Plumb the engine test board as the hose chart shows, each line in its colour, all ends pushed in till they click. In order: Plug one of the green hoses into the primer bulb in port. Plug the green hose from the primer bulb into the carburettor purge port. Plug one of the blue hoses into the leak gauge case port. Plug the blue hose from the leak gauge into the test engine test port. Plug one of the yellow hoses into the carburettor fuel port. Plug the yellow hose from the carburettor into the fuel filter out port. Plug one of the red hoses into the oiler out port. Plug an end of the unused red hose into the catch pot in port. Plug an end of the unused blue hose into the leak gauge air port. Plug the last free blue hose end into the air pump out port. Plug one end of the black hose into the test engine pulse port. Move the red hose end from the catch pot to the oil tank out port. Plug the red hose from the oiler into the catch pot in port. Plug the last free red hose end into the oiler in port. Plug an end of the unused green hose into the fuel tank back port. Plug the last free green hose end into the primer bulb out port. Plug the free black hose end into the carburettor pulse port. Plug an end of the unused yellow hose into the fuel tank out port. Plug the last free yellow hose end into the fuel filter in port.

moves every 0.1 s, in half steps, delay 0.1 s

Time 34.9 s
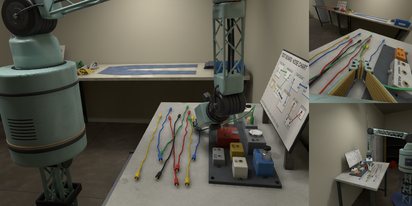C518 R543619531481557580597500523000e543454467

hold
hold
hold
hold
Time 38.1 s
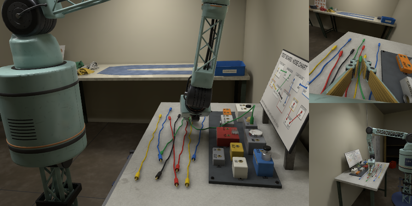C518 R538619557501557582600500499013e546453486

hold
hold
hold
hold
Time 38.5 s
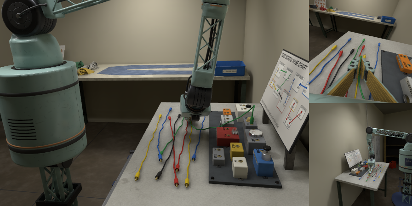C518 R538619557501558582600500499003e546452487

hold
hold
hold
R500492500
R500482500500502500500
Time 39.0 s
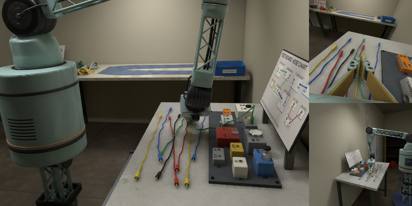C518 R538619557501558582600500499003e546452487

R500462502500504500500
R505452507500506500500
R520456521500506500500
R534472537502506500500
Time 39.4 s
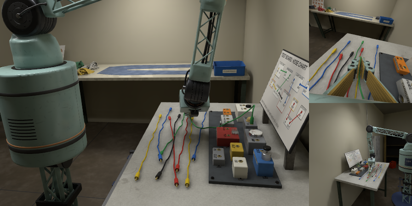C518 R539611557504558581600500495003e543443489

R544488548502506500500
R546498547502508500500
R541514542502510498500
R534532535502510498500
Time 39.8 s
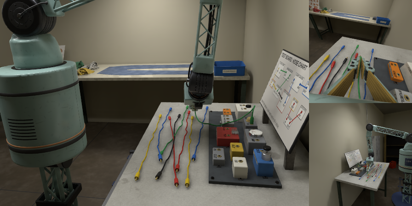C518 R548609567506558581600501491003e544442499

R521540519502510498500
R507540507
R500534498500506498500
R500526498500506498512
